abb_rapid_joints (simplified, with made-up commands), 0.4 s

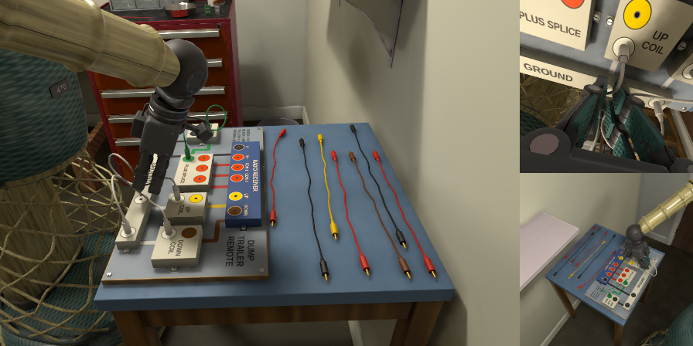R joints 131 40 43 126 126 74 46, 500 -186 79, -39 -9 -92, 24 -97 -1, 10. Torso joints 513. Camera 850 -690 493, -21 79 -58, 97 23 -3
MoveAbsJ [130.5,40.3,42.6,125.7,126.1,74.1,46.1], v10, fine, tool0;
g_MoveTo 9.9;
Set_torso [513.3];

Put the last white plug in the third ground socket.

MoveAbsJ [129.2,40.6,42.6,125.8,124.7,73.6,46.6], v30, fine, tool0;
g_MoveTo 0.0;
Set_torso [514.8];
